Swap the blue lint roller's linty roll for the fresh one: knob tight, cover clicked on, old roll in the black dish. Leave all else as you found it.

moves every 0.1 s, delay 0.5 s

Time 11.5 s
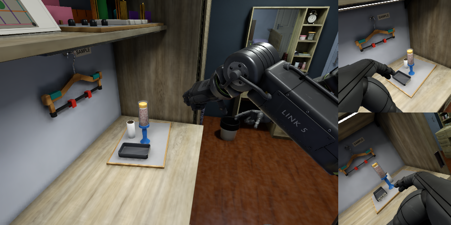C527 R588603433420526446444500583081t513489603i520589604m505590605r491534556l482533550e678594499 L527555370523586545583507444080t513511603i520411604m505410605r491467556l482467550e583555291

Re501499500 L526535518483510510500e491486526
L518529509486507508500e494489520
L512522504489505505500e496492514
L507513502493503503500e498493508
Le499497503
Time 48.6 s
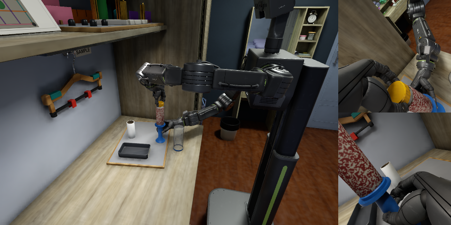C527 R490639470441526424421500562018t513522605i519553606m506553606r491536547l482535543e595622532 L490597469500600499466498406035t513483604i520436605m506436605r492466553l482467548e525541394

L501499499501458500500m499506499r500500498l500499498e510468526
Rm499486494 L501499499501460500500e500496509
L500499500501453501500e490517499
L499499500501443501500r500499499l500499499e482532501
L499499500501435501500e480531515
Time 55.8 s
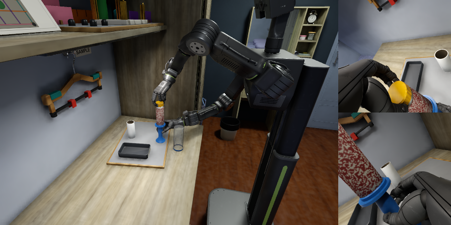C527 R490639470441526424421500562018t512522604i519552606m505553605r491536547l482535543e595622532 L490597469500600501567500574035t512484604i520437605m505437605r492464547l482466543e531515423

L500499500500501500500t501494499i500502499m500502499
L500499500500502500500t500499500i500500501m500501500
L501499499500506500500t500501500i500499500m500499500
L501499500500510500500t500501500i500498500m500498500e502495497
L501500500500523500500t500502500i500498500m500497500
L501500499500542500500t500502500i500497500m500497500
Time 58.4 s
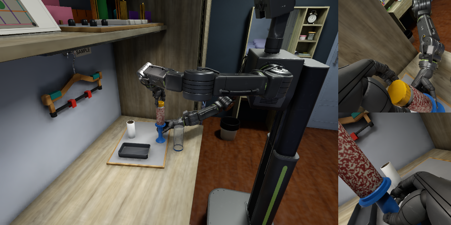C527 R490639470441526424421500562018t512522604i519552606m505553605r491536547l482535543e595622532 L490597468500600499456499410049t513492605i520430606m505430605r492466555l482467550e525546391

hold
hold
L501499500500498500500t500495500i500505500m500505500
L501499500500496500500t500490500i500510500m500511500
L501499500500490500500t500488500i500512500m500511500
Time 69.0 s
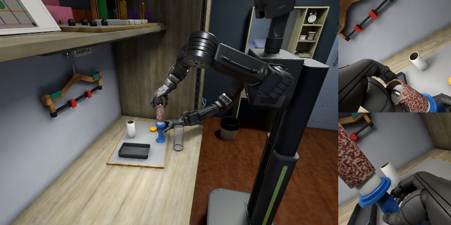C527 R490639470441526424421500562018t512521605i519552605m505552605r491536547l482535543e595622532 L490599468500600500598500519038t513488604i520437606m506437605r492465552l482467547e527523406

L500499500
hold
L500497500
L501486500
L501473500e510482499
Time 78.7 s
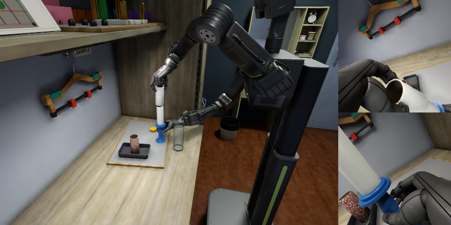C527 R490639470441526424421500562018t512521605i519552605m504552605r491536547l482535543e595622532 L490577469500600500592500539037t513487605i520437605m505437605r492466552l482467546e538504412

L501504499
L501507499
L501511500
L501516500
L501518500
L500514500
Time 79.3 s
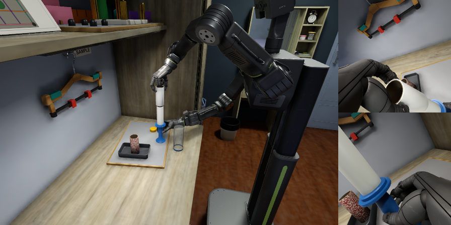C527 R490639470441526424421500562018t512521605i519552605m504552605r491536547l482535543e595622532 L490578469502600498592499539037t513487605i520437605m505437605r492466552l482467546e537505413

hold
hold
hold
hold
L501509499
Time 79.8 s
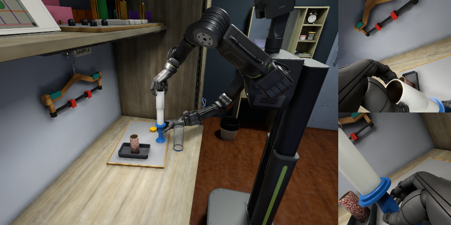C527 R490639470441526424421500562018t512521605i519552605m504552605r491536547l482535543e595622532 L490584468502600498592499539037t513487605i520437605m505437605r492466552l482467546e536507414

L501519499
L501532500e491513510
L501540500e489517512
Rt497528490 L501540500e489518513
L501536500
L501527500
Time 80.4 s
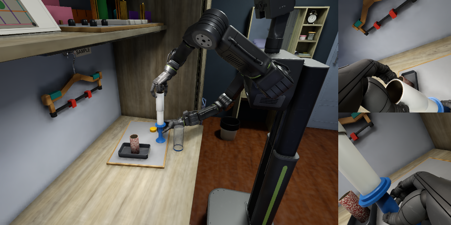C527 R490639470441526424421500562018t512521605i519552605m504552605r491536547l482535543e595622532 L490586468502600498592499539037t513487605i520437605m505437605r492466552l482467546e535508414

L501519499e492516502
L501511500
hold
hold
hold
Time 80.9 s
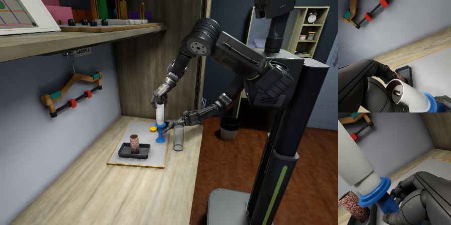C527 R490639470441526424421500562018t512521605i519552605m504552605r491536547l482535543e595622532 L490601469503600498592498539037t513487605i520437605m505437605r492466552l482467546e531514418

hold
L501499499500501500500t501497500i500501500m500501500
L501499499500502500500t501500500i500501500m500501500
Lt500501500i500499500m500499500
L501498500t500502500i500498500m500498500
L501489500t499502500i500497500m500497500
L501478500t500503500i500497500m500497500
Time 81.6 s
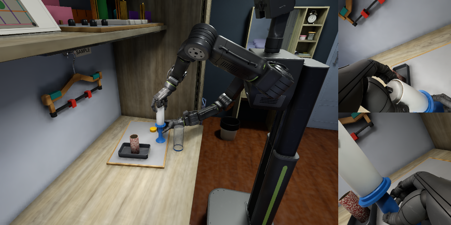C527 R490639470441526424421500562018t512521605i519552605m504552605r491536547l482535543e595622532 L490605469502600498592499539037t513487605i520437605m505437605r492466552l482467546e529518418

L500468501t500508500i500492500m500491500r500500501l500500501
L499466504t500507500i500492500r500500502
L496476510r500500503l500501502
L493490517m500497500r500500502l500501502
L488509526r500500502
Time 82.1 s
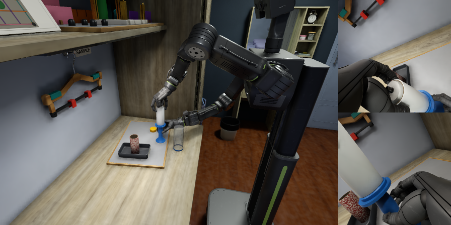C527 R490639470441526424421500562018t512521605i519552605m504552605r491536547l482535543e595622532 L490604468502600498593499537041t513489605i520435605m505435605r492466552l482467546e529517418

L485523534l500500501e492523537
L483536538501500501500e490534542
L484545538l500499501e488546539
L486553534501499502500e489554534
L488558528e490561528
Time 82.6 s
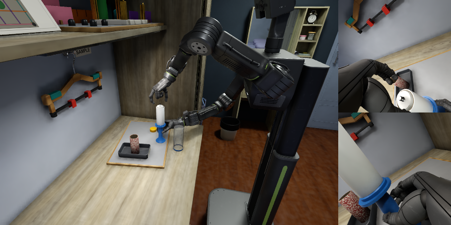C527 R490639470440526424421500562018t512521605i519552605m504553605r491536547l482535543e595622532 L489594471502600498593498537057t513496605i520426605m505426605r492466554l482468548e531514417

L490561522501499502500e494560525
L492563518e497563520
Re500500498 L494564516502500502500e500567516
L496563514e504571514
L497556509e507564510
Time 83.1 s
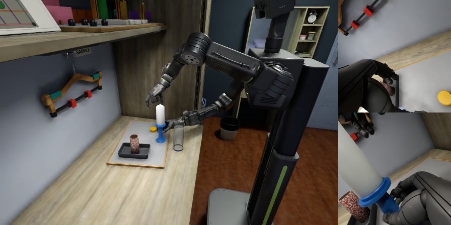C527 R490639470441526424421500562018t512521605i519552605m504552605r491536547l482535543e595622532 L482608485502600498593499538058t513496605i520426605m506425605r492466555l482467550e527528432

L498545504e508551508
L500529501e507531503
hold
hold
hold
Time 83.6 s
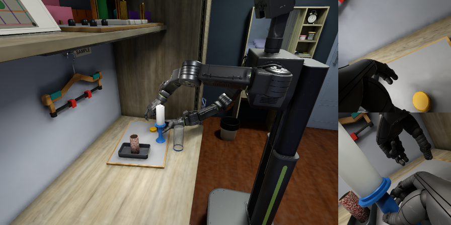C527 R490639470441526424421500562018t512521605i519552605m504552605r491536547l482535543e595622532 L478633494501600499592499539058t513496605i520426605m506425605r492466555l482467550e526554441

hold
hold
hold
L500500499
L499500499
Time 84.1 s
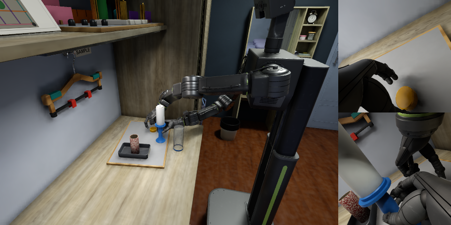C527 R490639470441526424421500562018t512521605i519552605m504552605r491536547l482535543e595622532 L478645495500600500592500539058t513497605i520426605m506425605r492466555l482467550e528567442

Rt496528489
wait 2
L502507499t500498500i500504501m500503500e502510502
L502514499t500496500i500507501m500505500e505518501
L502517498m500505500e505521502
L502516498t500496500i500505500m500505500e505519502
Lt500497500i500505500m500505500
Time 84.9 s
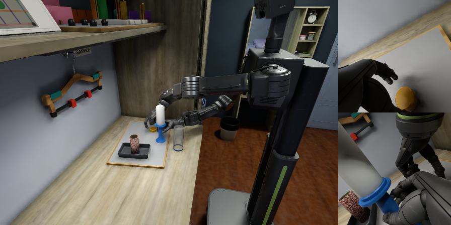C527 R490639470441526424421500562018t512521605i519552605m504552605r491536547l482535543e595622532 L477646495500600500592500539058t513497605i520426605m506425605r492466555l482467550e528567442

L501505500t500496500i500506500m500505500
Lt500496500i500506500m500505500
Lt500496500i500507500m500505500
Lt500496500i500507500m500505500
Lt500501500i499502500m500505500
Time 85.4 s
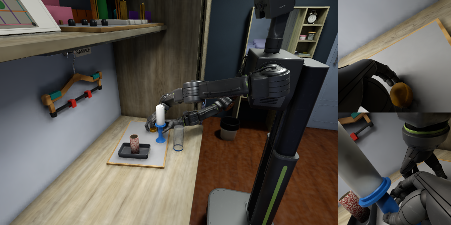C527 R490639470441526424421500562018t512521605i519552605m504553605r491536547l482535543e595622532 L478651495500600500592500539047t513492605i520433606m505431605r492466555l482467550e529573442

Lm500505500
Lt500499500i499503499m500501500
L501492498500499500500t500492499i500506499m500501499
L501480498t501487499i500508499m500502499r500500498l500500498
L502463495500498500500t501484498i499508498m500505498l501500498
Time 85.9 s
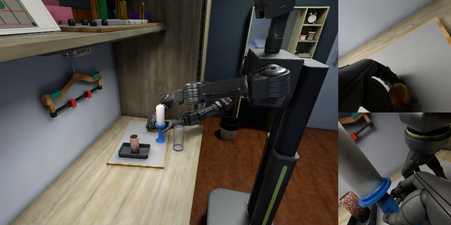C527 R490639470441526424421500562018t512521605i519552605m504553605r491536547l482535543e595622532 L478652495500600500592500539036t512489605i521441606m505439605r492466555l482467550e530574443

L504447491500497500500r500500497e485461480
L506436487500496500500i498510497m500506498l501499498e485445479
Re501499497 L508431484500496500500r500500498l500500498e488433483
L509429483500496500500t502486498r500500498l500500498e494427487
L509429482499496499500e502423490
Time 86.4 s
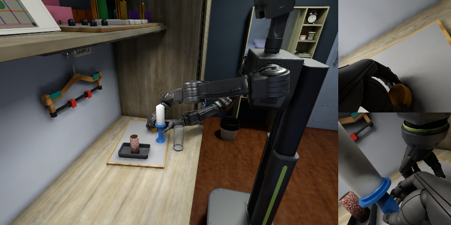C527 R490639470441526424421500562018t512521605i519552605m504552605r491536547l482535543e595622532 L478648495500600500592500539035t512489605i521442606m505440605r492466554l482467549e529573442

L509429481499495499500i499509498r500500498l500500498e508426489
L510429479499495499500e513430488
L511432476499495499500r500500498l500499498e515438482
L513437472500495499500e518442480
L515450469500495499500e517453476
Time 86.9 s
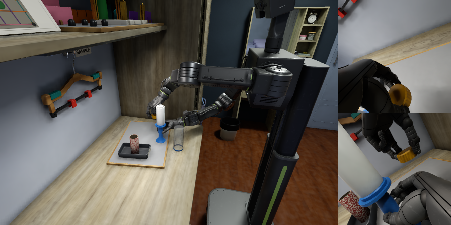C527 R490639470441526424421500562018t512521605i519552605m504553605r491536547l482535543e595622532 L480622490499600501590501544034t512488605i520443606m506441605r492466551l482467546e523551434

L516469466500496499500r499499499l500499499e513466473
L516488467499496499500
L513504472
L510510480499498500500e502495491
Lr500499499e502497498
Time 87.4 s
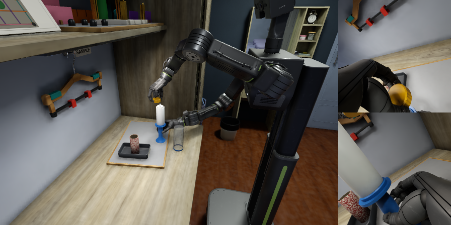C527 R490639470441526424421500562018t512521605i519552605m504553605r491536547l482535543e595622532 L484595481499600500587500549034t512488605i520443606m506441605r492467549l482466544e528522427

L503504496500499500500
hold
hold
hold
L499502499500498500500
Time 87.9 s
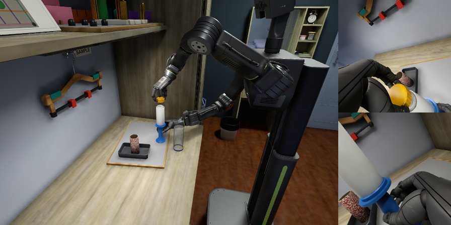C527 R490639470441526424421500562018t511522605i519552605m504553605r491536547l482535543e595622532 L490592469500600500585500553034t512488605i520443606m506441605r491466548l482465543e532513418

L497504498500495500500
L497505498500489500500
L498505499500484500500
L500505500500480500500
L500504500500479500500t503486498i499510498m499505499r500499500e499505520
L501504500500478500500e502502524
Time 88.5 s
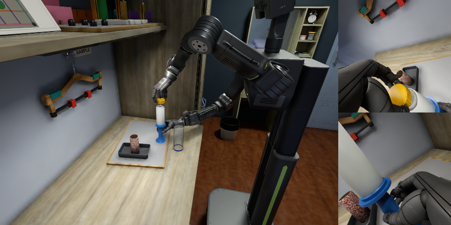C527 R490639470441526424421500562018t511522605i519552605m504553605r491536547l482535543e595622532 L490593469500600500584500554034t512488605i520443606m506441605r492465547l482465543e532512418

L501503500500479500500e505499525
L501503500500485500500
L500503500
L500503499
Rt497528489i498484494m501487494
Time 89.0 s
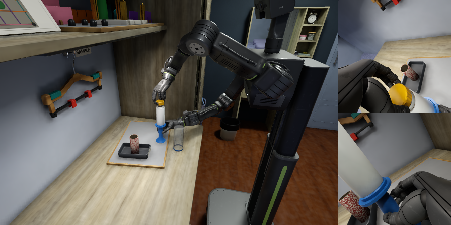C527 R490639470441526424421500562018t511521605i519552605m504553605r491536547l482535543e595622532 L489595468500600500568500573034t513489605i521443606m505441605r492464547l482465543e531515423

hold
hold
L501500500500506500500
L501500500500513500500
L501500500500524500500
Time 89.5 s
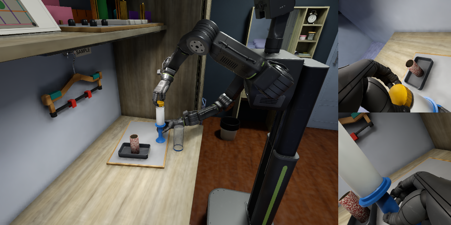C527 R490639470441526424421500562018t512522605i519552605m504553605r491536547l482535543e595622532 L489597468500600500555500583034t513489605i521443606m505441605r492464547l482465543e532515429

L501501500500534500500
L501501500500546500500e497496464
L501501500500555500500t500485498i498509497m501504499e494504449
L501501499500561500500e489521432
L501501499500563500500e489533425
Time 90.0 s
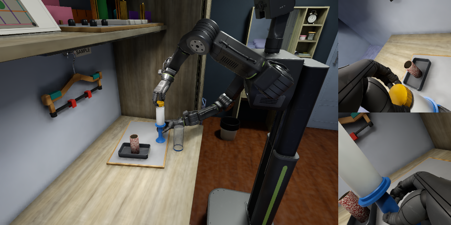C527 R490639470441526424421500562018t512522605i520552606m507552605r491536547l482535543e595622532 L489597468500600500562500578034t513489605i521443606m505442605r492464547l482465543e532515428

L501501498501564500500
L500501498501564500500e500534436
L500501498501564500500
L500501499501564500500
Rt498528489i498485494m498487494 L499501499501562501500
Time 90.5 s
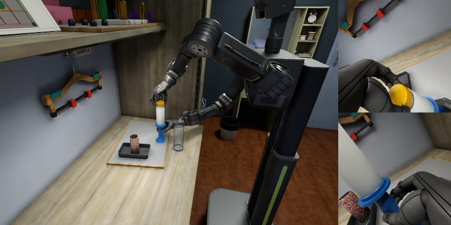C527 R490639470441526424421500562018t512522605i520552606m507552605r491536547l482535543e595622532 L489597469501600499598499519034t513489605i520443606m506442605r492464547l482465543e531514412

L499501500501560501500e498536478
L498501499501560501500
L499501499501561500500
L500501499501563499500
L501501500501564498500e485534528
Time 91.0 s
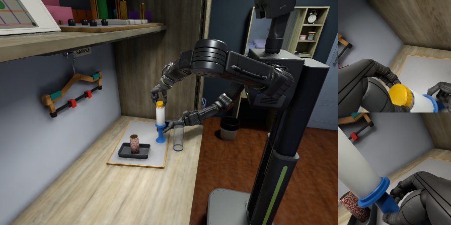C527 R490639469441526424421500562018t512521605i520552606m507552605r491536547l482535543e595622532 L490597468501600499575498433034t513489605i520443605m506442605r492464547l482465543e531526388

L501501501501565498500e483522543
L501502501501564498500e485510551
L501501501501549498500
L502501501501529499500e494499528
hold
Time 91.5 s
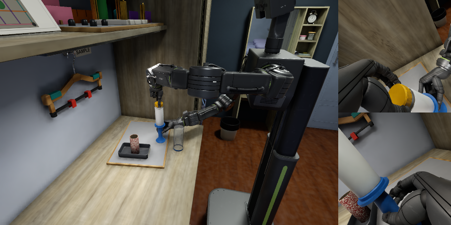C527 R490639469440526424421500562018t513521605i521552606m506552605r491536547l482535543e595622532 L489597468499600498498498400034t514489605i520443605m506442605r492464547l482465543e528542384

hold
hold
L500501500
hold
hold
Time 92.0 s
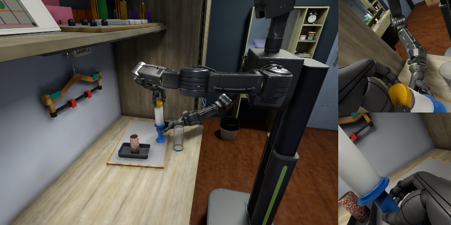C527 R490639470440526424421500562018t513522605i521552606m506552605r491536547l482535543e595622532 L489597469500600501434500425034t513489605i520443605m506441605r492464547l482465543e523547399

L503500500499498500500t499491499i499506499m500503499
L505499500499496500500t500499500i500501500m500501500
L504499500500492500500t500501500i500499500m500499500
L503499500500485500500t500502500i500499500m500499500
L501500500500468500500t500502500i500498500m500498500e507494474
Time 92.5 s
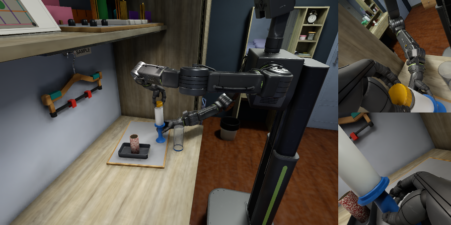C527 R490639470440526424421500562018t513522605i521552606m506552605r491536547l482535543e595622532 L489597468500600501433500426034t513489605i520443605m506441605r492464547l482465543e522546400

L501500500499450500500t500503500i500498500m500498500
L501499500500438500500t500506500i499490500m500490500r500500501l500501502e516476461
L502499500501434500500t500503500i499488499m499490499r500503503l501502503
L502498500502437500500t500499500i499488499r500502505l500502504e517453484
L502498501503443500500i500496499m499498500r500501503l500501502
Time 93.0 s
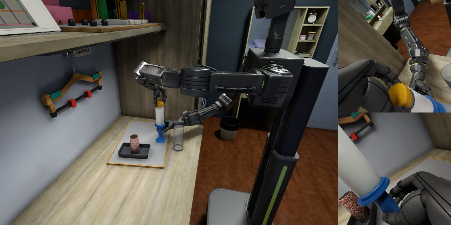C527 R490639470441526424421500562018t513522605i521552606m506552605r491536547l482535543e595622532 L490596469500600500442500419038t513490605i520441606m506439605r492464547l482465543e523545398

L502498501502447500500i500501500m500501500r500500502l500500501e513448512
Rt498528489 L503499501501449500500i500503500r500500502l500500501e507467514
L502499501501449500500t499499500m500501500e500491509
L501499501501445501500r500500502l500500501e493509509
L499498501501439501500r500500502l501500501
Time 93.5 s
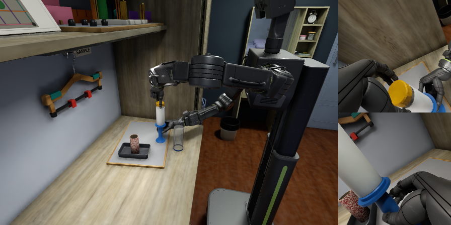C527 R490639470441526424421500562018t513522605i521552606m506553605r491536547l482535543e595622532 L490597468500600498523498403053t513494605i520427605m505428605r492466551l482467546e529535385

L499497501501434502500l501500501
L499498502500431502500r500500502l500500501e490491551
L500499502499431501500r500500501l500500502e496480565
L501499501499431501500e505469578
L501499500499430501500e510474579
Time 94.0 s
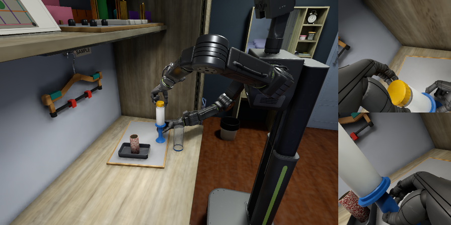C527 R490639470441526424421500562018t513522605i521552606m506553605r491536547l482535543e595622532 L491597468502600499583498445049t513492605i520429605m505430605r492466554l482467548e531523388

L501498499499430501500e512484575
L501497501499444501500e510494558
Rt499528489 L502497501499466501500
hold
L502499499500495500500
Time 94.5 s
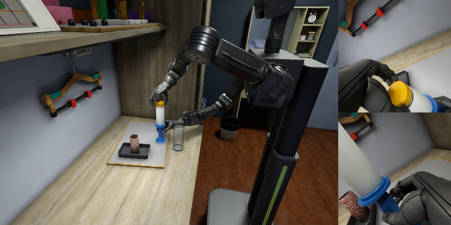C527 R490639470441526424421500562018t513522605i521552606m506552605r491536547l482535543e595622532 L490597468501600501593499537049t512492605i520429605m505430605r492466555l482467550e529519408

L501500499
hold
Lt500497500i500504500m500503500
L501500501500502500500t500492500i500509500m500509500
L501500501500505500500t500489500i500512500m500512500
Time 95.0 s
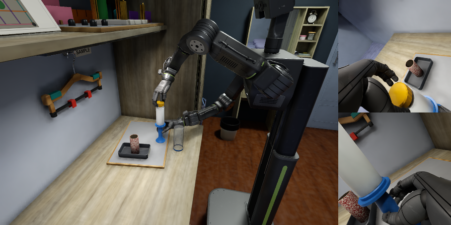C527 R490639470441526424421500562018t513522605i521552606m506552605r491536547l482535543e595622532 L490596469499600500556500583049t512492605i520430605m505430605r492466555l482467550e532515429

L501500500500511500500t500499500i500501500m500502500
L501499499500520500500t501496499i500501500m500500499r500500499l500500499e502493490
L501500499500537499500t501490498i500502499m500501499r500500497l500500498
Rt499528489i496484493 L501500499500552500500t501488498i500505499m500504499l501500498e498495459
L502499500500562500500t500490498l501499498e493506441
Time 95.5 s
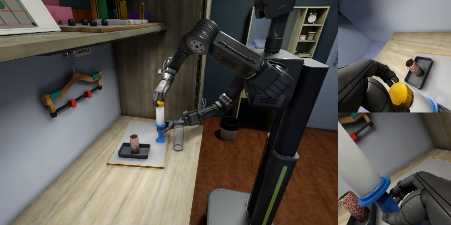C527 R490639470441526424421500562018t513522605i521552606m506552605r491536547l482535543e595622532 L490597469500600500556500583039t512487605i520435605m505435605r492466555l482467550e532515429

L502499500500567500500t500488498i499507499m500506499r500500498l501499498e488525425
L502499500501568500500r500500498e490535421
L501499499501568500500r500500498l500500498e495537427
L501499499501568501500r500500498l500500498e501534437
L501499499501567501500
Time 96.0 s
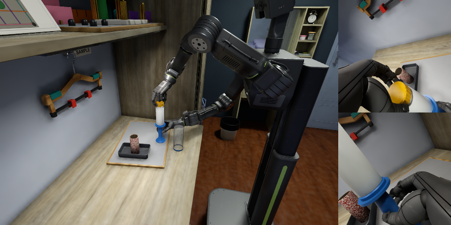C527 R490639470441526424421500562018t513522605i521552605m506552605r491536547l482535543e595622532 L490597469500600500587500550035t513485604i520437605m505437605r492466553l482467548e533512422

L500500499501565501500r500500498l500500498
L499499499502562500500e500529476
L498499500502561500500
L499499500502561500500r500499499l500499499
L500499500502563500500
